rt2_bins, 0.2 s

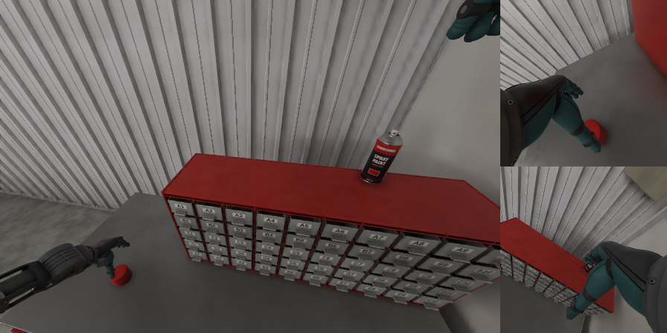R 434 -151 813, 0 0 -100, 100 0 0, 96, tips 15 -12 123, 21 106 124, 4 106 125, -13 107 122. L 474 573 127, 0 -1 -100, -94 -35 0, 96, tips 15 12 123, 21 -106 124, 4 -106 125, -13 -107 122. Base. Camera 246 16 793, 80 15 -57, 19 -98 0

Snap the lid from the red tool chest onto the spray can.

0 128 128 128 128 128 128 0 128 128 128 128 128 128 128 128 128 128 128 128 127 133 113 128 129 129 0 128 128 128 128 128 128 128 128 128 128 128 128 128 128 128
